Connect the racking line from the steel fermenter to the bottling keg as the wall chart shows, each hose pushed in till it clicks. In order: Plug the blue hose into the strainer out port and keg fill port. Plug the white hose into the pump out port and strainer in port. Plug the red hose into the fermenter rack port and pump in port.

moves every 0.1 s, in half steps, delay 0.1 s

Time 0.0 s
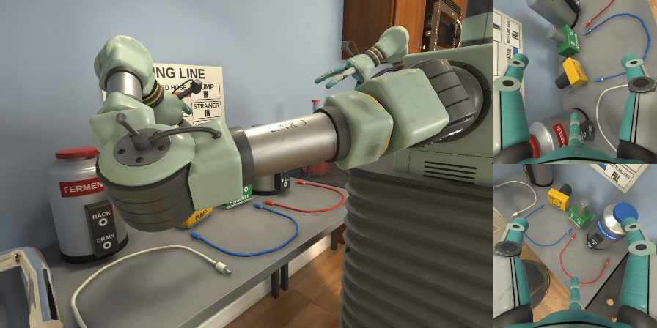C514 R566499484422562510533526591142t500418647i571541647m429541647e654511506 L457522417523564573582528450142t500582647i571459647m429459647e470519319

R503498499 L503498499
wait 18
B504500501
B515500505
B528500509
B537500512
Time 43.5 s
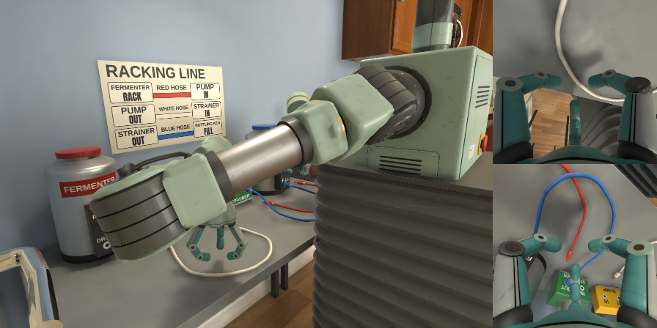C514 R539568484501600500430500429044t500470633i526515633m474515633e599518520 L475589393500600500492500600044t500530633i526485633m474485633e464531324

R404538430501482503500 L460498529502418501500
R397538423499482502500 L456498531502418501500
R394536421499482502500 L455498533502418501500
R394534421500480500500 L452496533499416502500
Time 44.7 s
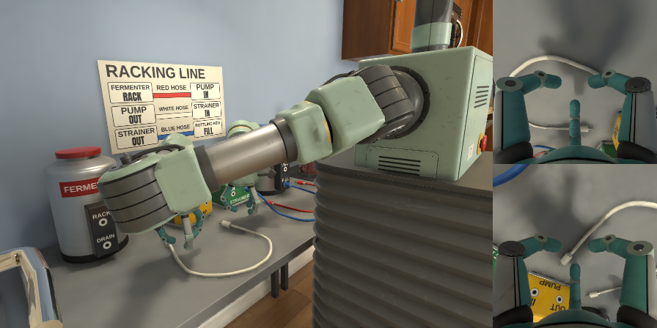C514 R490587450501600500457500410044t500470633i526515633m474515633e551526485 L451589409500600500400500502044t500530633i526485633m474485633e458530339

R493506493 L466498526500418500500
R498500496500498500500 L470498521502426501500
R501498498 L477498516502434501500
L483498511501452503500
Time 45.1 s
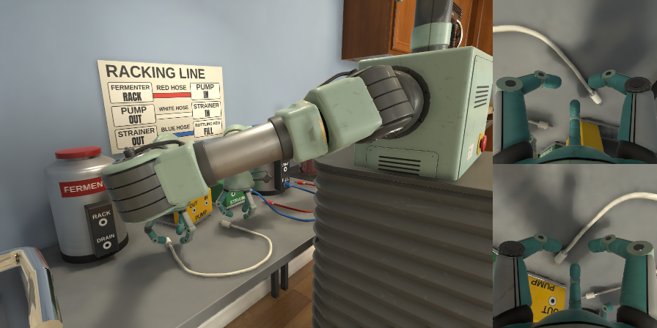C514 R488590448500600500459500409044t500470633i526515633m474515633e549528482 L445589414501600500410500456044t500530633i526485633m474485633e457529345

L490496508499466502500
L497496505500482500500
L501496503500490500500
hold
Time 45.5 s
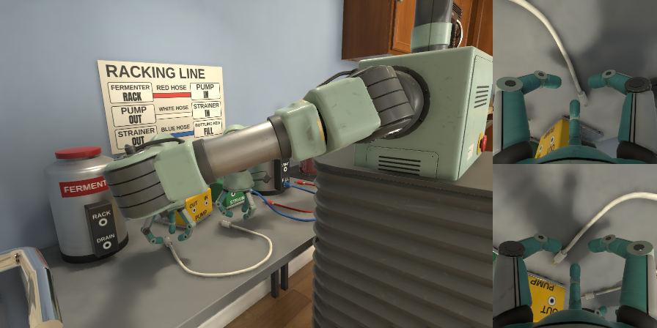C514 R487590448500600500459500409044t500470633i526515633m474515633e549527482 L442589416500600500423500436044t500530633i526485633m474485633e457528347

hold
hold
R501504498500504500500t500502500i496498500m504497500 L502504504500506500500t500494500i496502500m504502500
R498514499500508500500t500508500i495497500 L503512509500512500500t500493500i496503500e505522515
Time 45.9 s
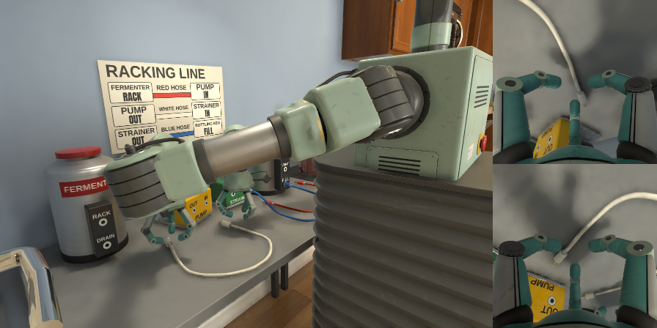C514 R487590448500600500459500409044t500470633i526515633m474515633e549527482 L442590416500600500425500434044t500530633i526485633m474485633e457528347

R494528498500514500500t500507500m504497500 L503528517500520500500i496503500m504502500
R489538498499520502500i495497500m504497500 L503538521500526500500t500496500i496503500m504503500
R489544498499520502500t500499499i498499499m502499499 L501544520500524500500t500500499i498501499m502502499
R492542497500516500500t500503498i493496496m508496496 L502542516500520500500t500496497i492504496m508505496
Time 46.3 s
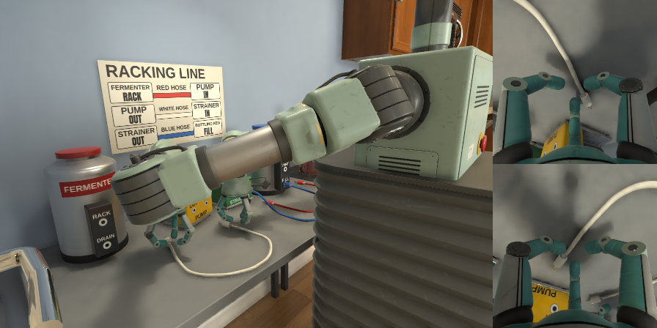C514 R486595448500600500451500413031t500477633i520512633m479512633e549530480 L442595418500600500417500444032t500523633i521488633m479488633e458532349

R497536498t500499499i498499499m502499499e496518481 L502536511t500500499i497501499m503501499
R500530500502504501500t500504498i493496497m507496497e496508488 L502530504501506503500t500496498i493504496m507504496
R503522502t500501501i502501502m498501502 L502522501t500501501i501500501m500499501
R503512499t500502500i498499500m502499500 L503512499t500497500i496502499m504502499
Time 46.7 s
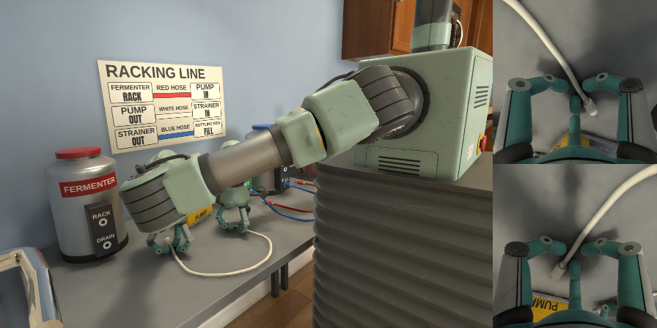C514 R485602447501600500446500416023t500478631i515509630m484509630e549534477 L442602420500600500414500449022t500520631i516491630m484491630e459537352

R503506499t500499502i504502502m496502502 Lt500502502i504498503m496498503
L504500501
hold
Ri503502502m497502502 L503500499
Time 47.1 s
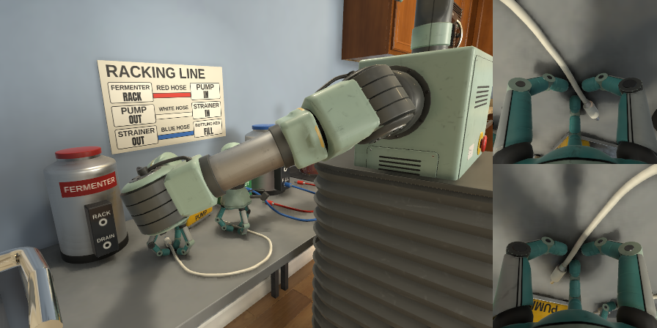C514 R485603448500600500446500416025t500479632i517510631m482510632e549534476 L442603420499600500414500450024t500521632i517490631m483490631e459538352

Ri503502502 Lt500502502m498498502
Li502498502
Rt500505501i497498501m503498501 Lt500495501i497501501m503501501
Lm503502501
R504500501m504498501 Li496502500m504502500
Rt500504500i496498500m504498500 Lt500496500i496502500m504503500
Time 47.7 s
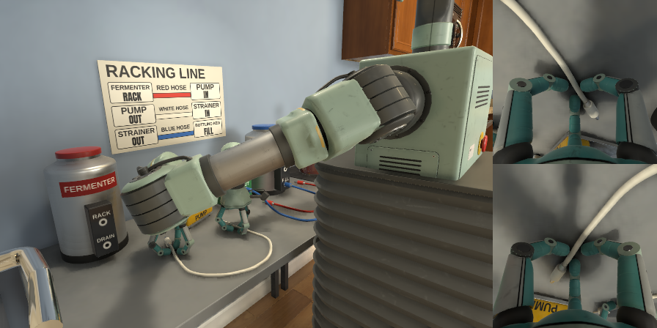C514 R485602447500600500446500416020t500483632i516509632m484509632e548534476 L442602420499600500414500450020t500517632i516491632m484491632e459538352

Ri496498500m504498500 L503500499t500497500i496502500m504502500
Rt500503500i496498500m504498500 Lt500497501i497502501m504502501
Rt500504500i496498500m504498500 Lt500496500i496502500m504502500
R503502499m504497500 Lt500496500i496503500m504503500
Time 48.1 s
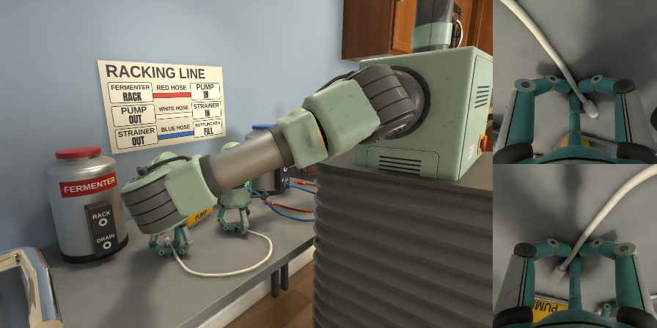C514 R485602448500600500446500416014t500485633i513508633m487508633e549534477 L442602420499600500414500450014t500514633i513492633m487492633e459538352

Rt500499500i499500500m504497500 Lt500500499i495503499m505503499
Rt500502499i496498498m503498498 Lt500497498i495503497m505503497
R503500499t500508495i489494493m510494493 L503502499t500491494i489507491m512507491
R504496501t500513491i484490487m516491487 L503496499t500486491i484509486m517510486
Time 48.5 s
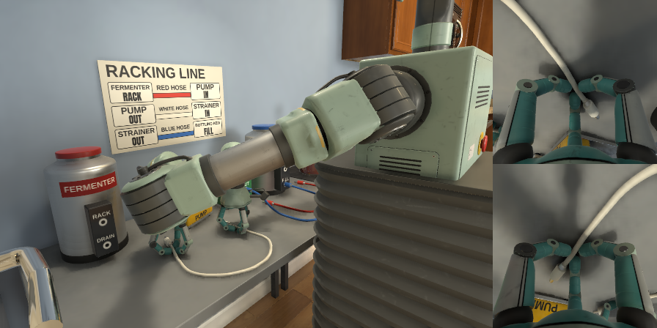C514 R485602447500600500446500416012t500485633i513508633m488507633e548534476 L442602420500600500414500450011t500514633i512493633m488493633e459537352

R506486502t500514490i483490485m518490485 L506486499t500485490i483510485m518510485
R508472503500502500500t500513491i485490487 L510472499t500487491i484510487
R512458508 L521458501500498500500
R517448511500504500500m516490487 L533446505500494500500
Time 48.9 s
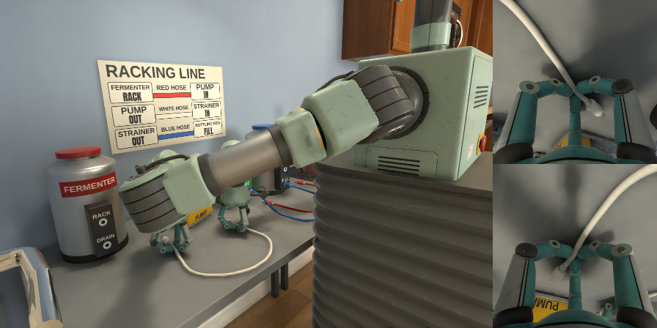C514 R485600448500600500446500416008t500488631i509507631m490506631e549533477 L442600420500600500414500450006t500512632i507492630m489494632e459537352

R524440518500508500500 L549438508500492500500
R530436524500510500500 L563434510500490500500
R532438528500510500500 L570438510500490500500t500487491
R531446525500510500500 L567444510500490500500m517509487
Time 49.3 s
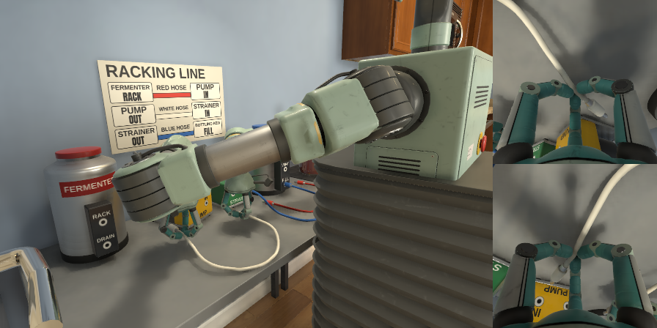C514 R489591451500600500442500418007t500488631i509507631m490506631e551528483 L450590422500600500416500446005t500512632i505492630m489495631e457532351

R526456519500508500500 L555456507498492499500
R520468513500506500500 L539468506
R512480508 L524480504498496499500
R508488505498502499500 L515488503
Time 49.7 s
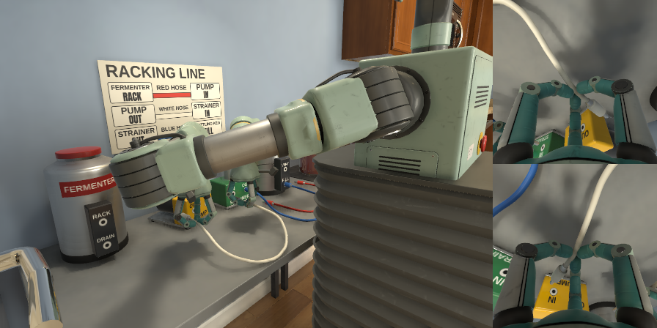C514 R493584454500600500439500421007t500488631i509507631m490506631e554524489 L459584423500600500418500442005t500512632i504492630m490495631e456527353

hold
hold
hold
R509500508500502500500 L510498507500498500500
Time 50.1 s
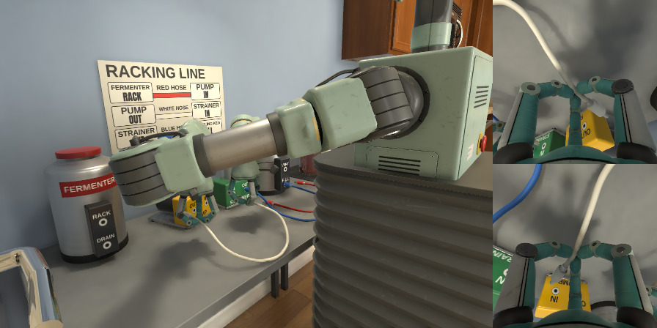C514 R493583455500600500438500421007t500488631i509507631m490506631e554523490 L460583423500600500419500441005t500512632i504492629m490495631e456526353

R516504520500506500500 L520502518501494498500
R527512539500510500500 L536506536500488500500
R535516556498512499500 L552510553500484500500
R536520569498514499500 L566512571500480500500
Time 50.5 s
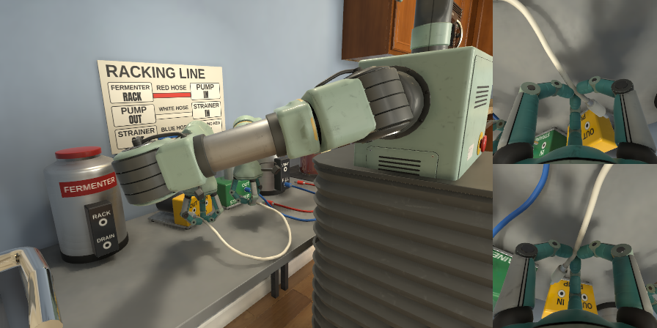C514 R495584459500600500435500424007t500488631i509507631m490506631e556524492 L463584427500600500422500438005t500512632i504492629m490495631e456527356

R531520573498512499500 L572516580500480500500
R518518564500510500500 L563516579500480500500
R505514551500508500500 L547516571500482500500
R498508532 L522512555500486500500i490511490
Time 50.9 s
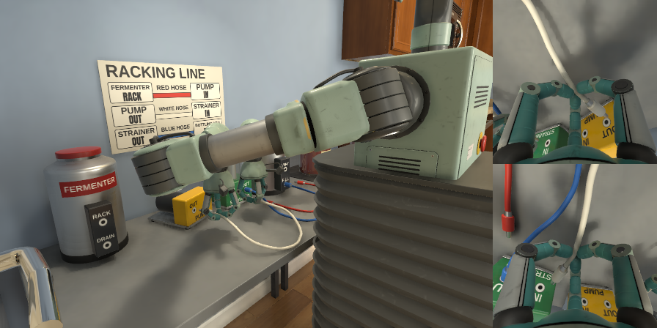C514 R500588470501600499431500428007t500488631i509506631m490507631e564526499 L474587440501600499429500429005t500512632i504492629m490495631e457529370

R495504518 L504510538501490498500
R496500509 L494506524
L491502513
Le506512509
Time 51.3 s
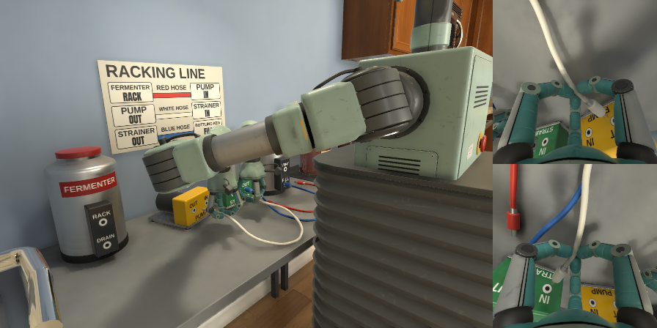C514 R499589474501600499429500429007t500488631i509506631m490507631e564527499 L475589446501600499433500426005t500512632i504492630m490495631e459530378

L498498503
hold
hold
hold
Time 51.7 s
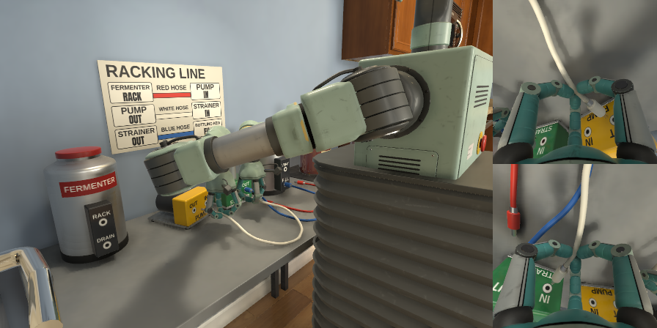C514 R498589474501600499429500429007t500488631i509506631m490507631e564526499 L474590447502600500433501426005t500512632i504492630m490495631e459532378

R498498503 L497496501498500499500
R495498508 L492494502
R487500516502502501500 L485494505497502493500
R484500521 L481494504497502491500
R483502522502504501500 L478494505495502490500
